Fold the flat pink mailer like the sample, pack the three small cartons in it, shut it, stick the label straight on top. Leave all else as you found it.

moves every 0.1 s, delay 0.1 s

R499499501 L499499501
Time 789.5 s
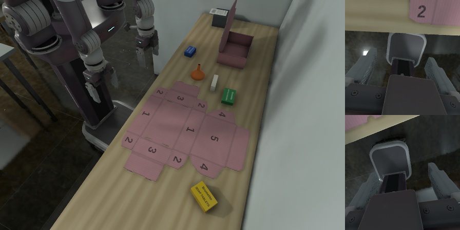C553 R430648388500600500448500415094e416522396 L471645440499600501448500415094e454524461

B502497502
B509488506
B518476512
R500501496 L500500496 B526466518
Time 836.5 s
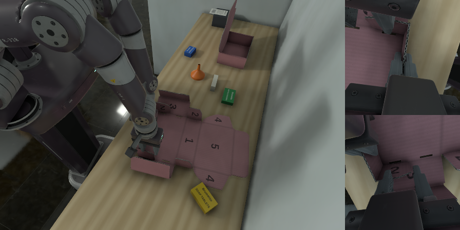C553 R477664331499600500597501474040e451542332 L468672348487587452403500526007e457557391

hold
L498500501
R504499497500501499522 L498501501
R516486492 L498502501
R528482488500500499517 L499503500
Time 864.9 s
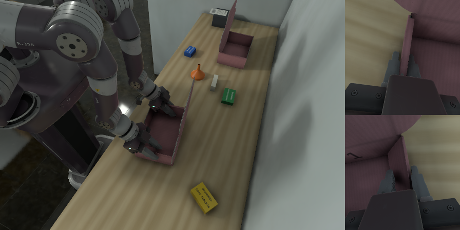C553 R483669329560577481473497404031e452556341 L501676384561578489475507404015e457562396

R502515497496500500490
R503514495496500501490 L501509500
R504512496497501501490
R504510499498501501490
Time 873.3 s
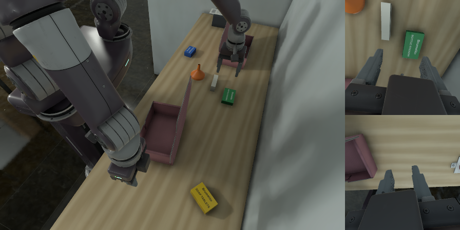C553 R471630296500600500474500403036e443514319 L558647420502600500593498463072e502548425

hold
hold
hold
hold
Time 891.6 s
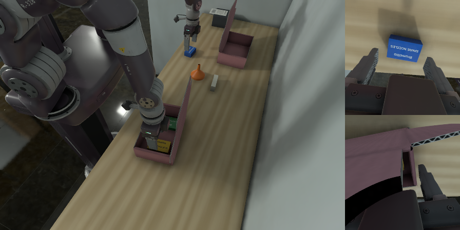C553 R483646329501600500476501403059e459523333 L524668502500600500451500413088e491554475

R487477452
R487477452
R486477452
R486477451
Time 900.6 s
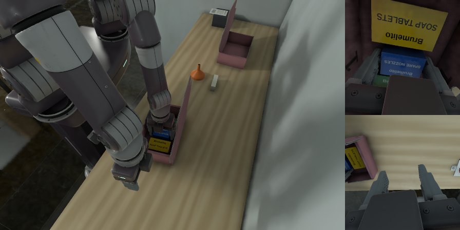C553 R475631296500600500476500403059e444515320 L488679358500600501403500524079e474556378

hold
L499497501
L499493501
L499485501
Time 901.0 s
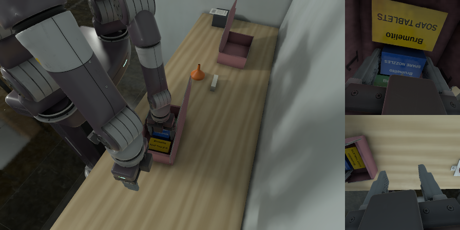C553 R475631296500600500476500403059e444515320 L488678358500600501403500524079e474555379

L499475501
L499461501
L499450502500499500500
L499446508500494500500
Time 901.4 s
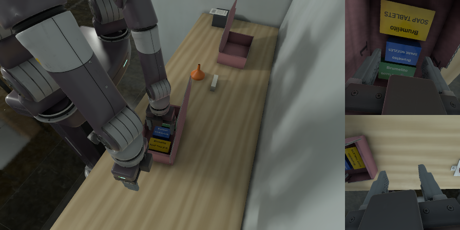C553 R475631296500600500476500403059e444515320 L488663358500600500403500524079e471542384

L499448515500487500500
L499456523500480501500
L499463529501475501500
L499468531501472501500
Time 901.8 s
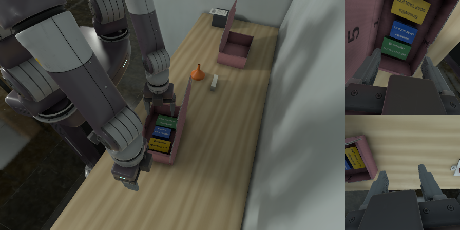C553 R474631297500600500476500403059e444515320 L487644366500600499400500497079e465527396

L501471531500472501500
L504473531500471501500
L507475531501471500500
L511477530501472500500
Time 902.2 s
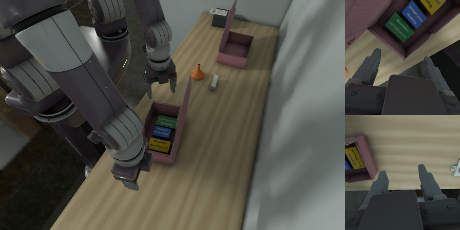C553 R474631297500600500476500403059e444515320 L489632379500600499410500457079e461518409

Re500501500 L515480530501472500500e500485518
L520482530501471501500e504487514
L524484530501471500500e505491514
Re501500499 L526487529501472500500e506494513
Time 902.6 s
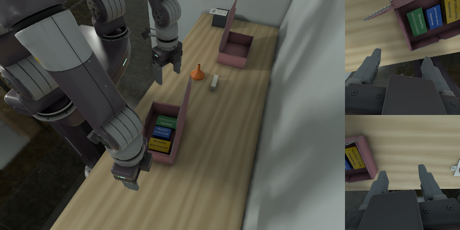C553 R474631297500600500476500403059e444515320 L497624391500600499435499424079e461512417

L528487529501472500500
L529487529501471500500
L528488528501473499500
L517493518501483500500
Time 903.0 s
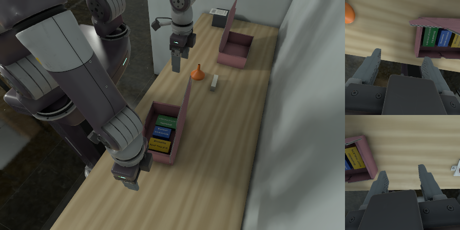C553 R475631297500600500476500403059e444515320 L508619403500600500470500404079e464511422

L506497507
hold
L499499500500500499500
hold
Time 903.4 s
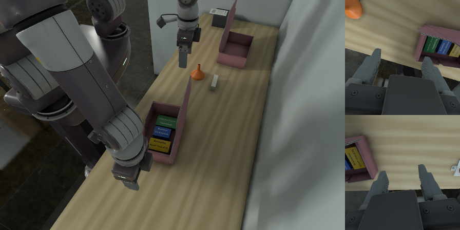C553 R475631297500600500476500403059e444515320 L510618404500600500476500403079e465511422

L499500501
B499500500
B491504500
B478510500
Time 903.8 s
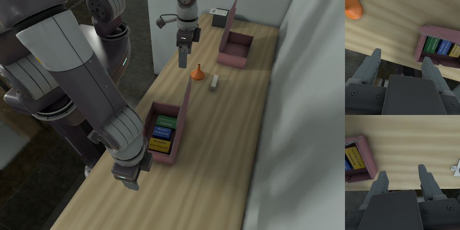C553 R474632297500600500476500403059e443515320 L510619405500600500476500403079e464511423

B466515500
B461516500
B466514500
B481508499
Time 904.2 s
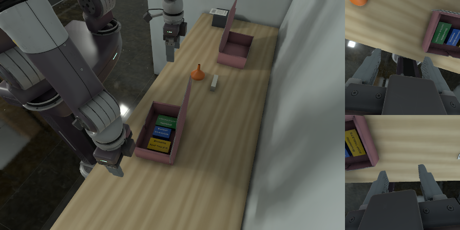C553 R459630308501600500476500403059e430515330 L495618416501600500476500403079e450511433

hold
hold
hold
hold
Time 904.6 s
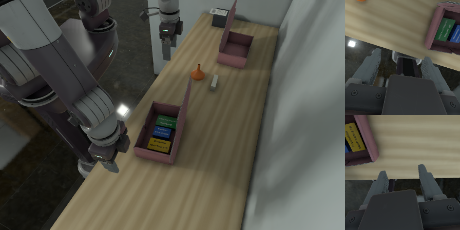C553 R461632307500600500476500403059e429515331 L496619415500600500476500403079e450511433

hold
hold
hold
hold
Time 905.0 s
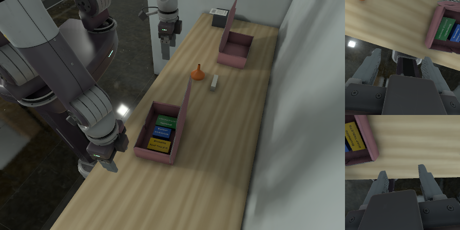C553 R459631308500600500476500403059e429515331 L495618416500600500475500403079e450511433

hold
R502498503500500500487 L500501500500500500473
R513489514499500497500 L504509495
R526479526499500495486 L510518490500500500460
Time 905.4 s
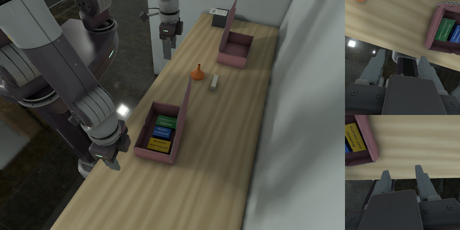C553 R462630310502600499476500403046e429514333 L496620415500600500476500403052e452512432

R533475532499500494500 L515523487
R535475533499500494487 L518524485500500500476
R535475533499500494500 L524523482
R534474533499500494489 L531521478
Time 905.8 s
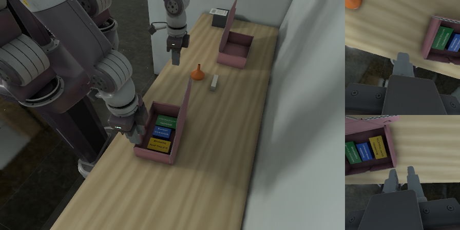C553 R476619323510599497476499403020e427510342 L504630408499600501476501403000e463520426

R534474532500500494500 L539515476499500499500
R534475532500500494491 L542508477
R536479529500500494500 L527503486
R537485525500500495500 L509500495
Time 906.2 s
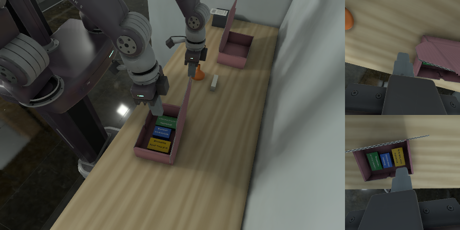C553 R492609336518598495476499403000e428509348 L520635400499600500476500403000e474529420

R536494519500500497500
R534501513
R521503506
R508501502
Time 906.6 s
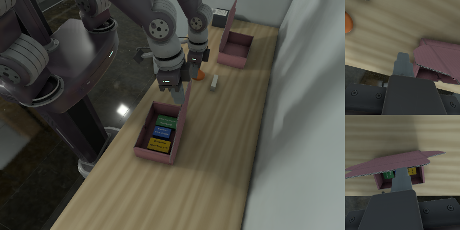C553 R505609342520598495476500403000e437512350 L520635400500600500476500403000e474529420

L499499500
hold
hold
hold
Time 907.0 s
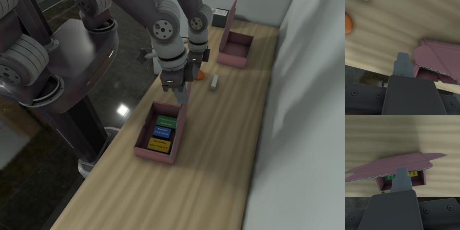C553 R505609342520598495476500403000e437512350 L520635400500600500476500403000e474529420

hold
R500499501
hold
hold
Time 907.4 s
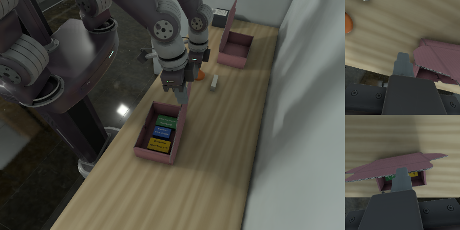C553 R506609342520598495476500403000e437512350 L520635400500600500476500403000e474529420

hold
R500503499
R500507497
R497507498
R493505501
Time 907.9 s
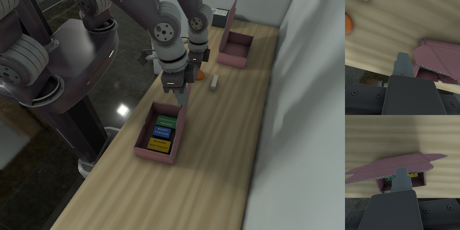C553 R506611341520598495476500403000e438513349 L520635400500600500476500403000e474529420

R488505503
R485507504
R483511504
R483516504
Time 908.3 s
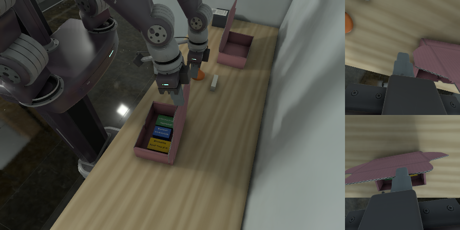C553 R501611342521598495476500403000e435512350 L520635400500600500476500403000e474529420

R483522504
R483528504
R488529503
R490527502
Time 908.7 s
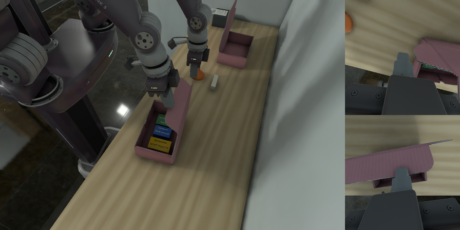C553 R495619344521598495476500403000e435513350 L520635400500600500476500403000e474529420

R493527502
R497526501
R502524499
R505520498
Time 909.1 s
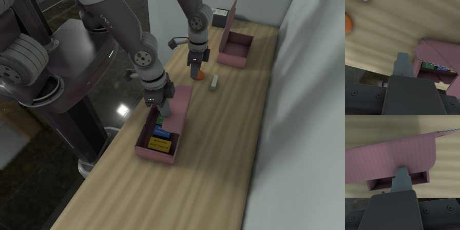C553 R493630345520598495476500403000e441518350 L520635400500600500476500403000e474529420

R503512499
R500502500
R494491501
R490482502
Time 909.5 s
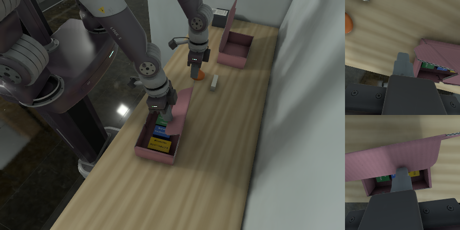C553 R494633344520598495476500403000e442519350 L520635400500600500476500403000e474529420

R488472500500500502500
R487467494501500504500
R487472481502500506500
R488480468502500508500
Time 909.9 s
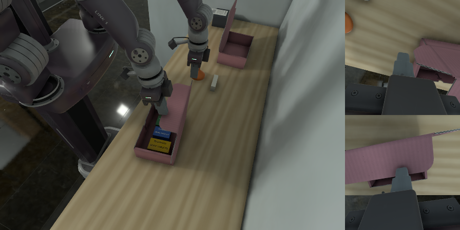C553 R489622343517598496476500403000e433512349 L520635400500600500476500403000e474529420

R490489458502500508500
R491497453502500508500
R494504452501500508500
R500510454500500507500
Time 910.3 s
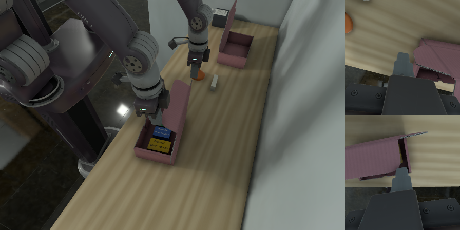C553 R486619325506600500476501403000e436514340 L520635400500600500476500403000e474529420

R510519461500500504500
R520527469
R525532474
R525531477499500500500
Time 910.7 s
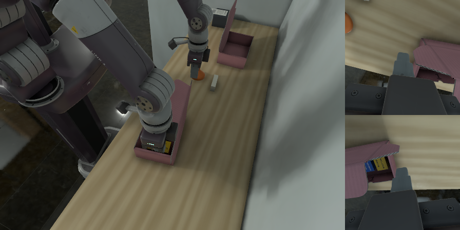C553 R492628309500600501476501403000e448524330 L520635400500600500476500403000e474529420

R515519486
R505506495
hold
hold
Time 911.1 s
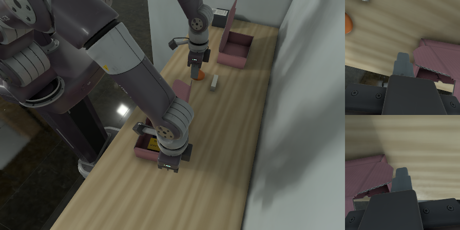C553 R497635304500600501476500403000e452529327 L520635399500600500476500403000e474529420

hold
hold
R500500506 L499500494
R500500511 L498500489
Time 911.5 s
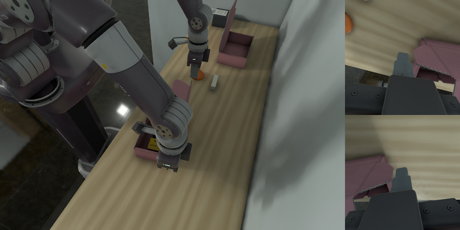C553 R497635305500600500476500403000e452529327 L520635399500600500476500403000e474529420

R501499511 L497499489
R501498509 L496499492
R499499507 L496499496
R496499504 L495499499
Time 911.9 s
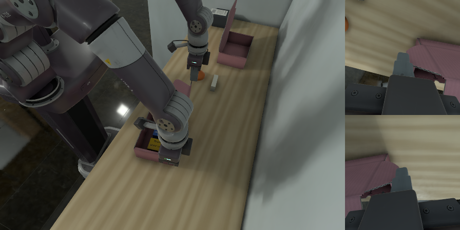C553 R498635308500600500476500403000e453529329 L519635395500600500476500403000e474529418

R492499506 L491499500
R489499508 L487499500
R486499511 L483499498
R484499515 L480499495
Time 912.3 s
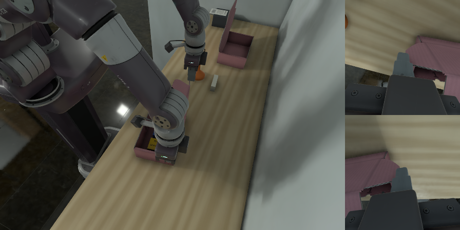C553 R495635310500600499476499403000e450527331 L515635395500600501476501403000e471527418

R485499521 L477500490
R487500526 L476500485
R491501529 L478501480
R493503530 L479503478
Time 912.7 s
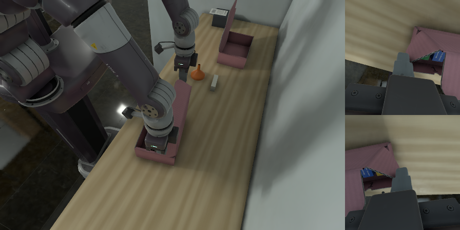C553 R488635319500600499476500403000e447523336 L506635391500600501476501403000e466525415

R487507523 L478507486
R479513516 L475513497
R474519511 L472519504
R472524509 L471524507
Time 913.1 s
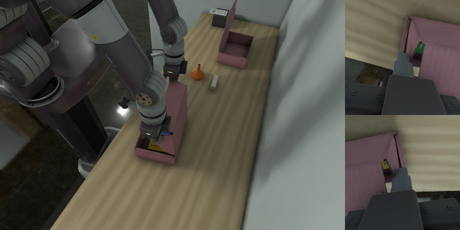C553 R482639327500600500476500403000e446523339 L497639386500600500476501403000e463526412

R474530507 L474530507
R479536505 L479534506
R486538503 L486536504
R491534500 L492533504
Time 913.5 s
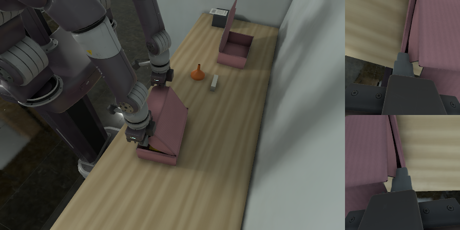C553 R472652330501600500476500403000e450531337 L486652389501600500475501403000e464533408

R494523491 L500523511
R496514482 L505514519
R494515485 L502515517
R491520493 L495520512
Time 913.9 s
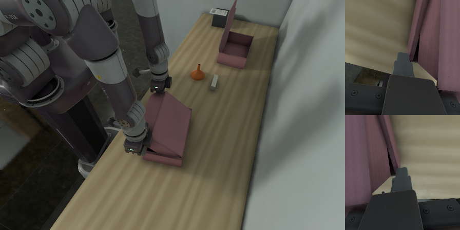C553 R470662325500600500476501403000e453538331 L486662394500600500475500403000e469539408

R494515498 L496515505
hold
L499500501
hold
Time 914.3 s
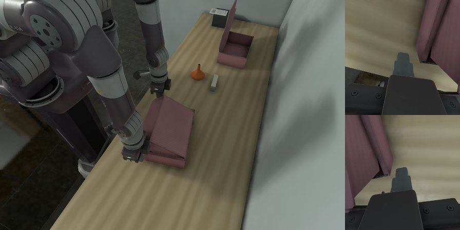C553 R468667324500600500476500403000e455541330 L485667396500600500475500403000e470542407

hold
hold
hold
R497513501 L497512501
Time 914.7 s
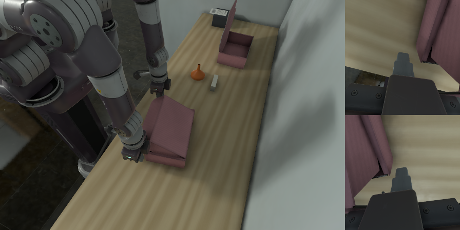C553 R468667324500600500476500403000e455541330 L485667396500600500476500403000e470542407

R495524501 L495524502
R496522501 L496522502
L499510501
R501489499e490492503 L501489501
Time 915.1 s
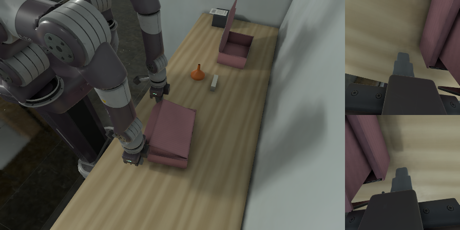C553 R466675324500600500476500403000e457548329 L484675396500600500476500403000e472549405

R503470497e483476507 L505469501
R507458495 L510458503
R510455491 L516457504
R509459485 L524465509
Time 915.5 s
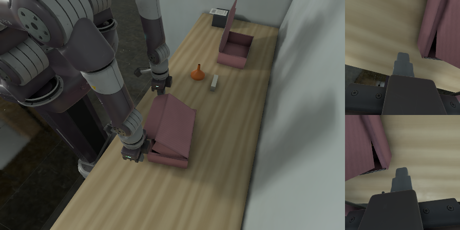C553 R470659322501600500476500403000e449536331 L488660397500600500475500403000e469536411

R507463482500500501510 L531473513500502500500
R505462485500495501507 L537481511501509500500
R505461490500488500506 L540486505501517500500
R506463500500480500500 L537493499501524500500
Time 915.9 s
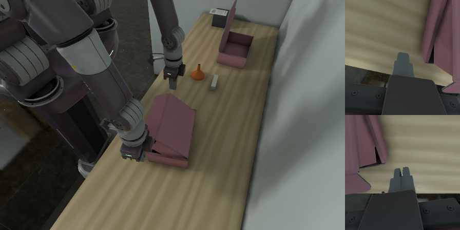C553 R473643315501600500484500401009e442525331 L503651401500600500463500407000e473532417

R506467509500474501511 L534498494500528499500
R505471514500472501500 L531501491500530499500
R506473516500472500509 L530502490500530499500
R507475518500471500500 L530502490500530499500
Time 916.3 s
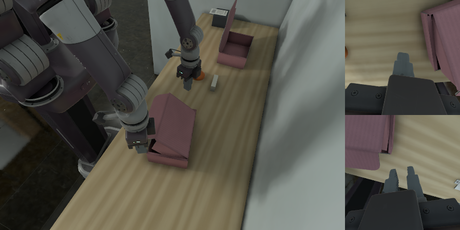C553 R476631320500600500523500403029e436518337 L517651397499600500428500431000e479538416

R507478520500471500510 L529502489500530499500
R509483525500472500500 L526503486500530499500
R510488529500472500512 L521504483500530499500
R511493534500472500500 L515506478500530499500
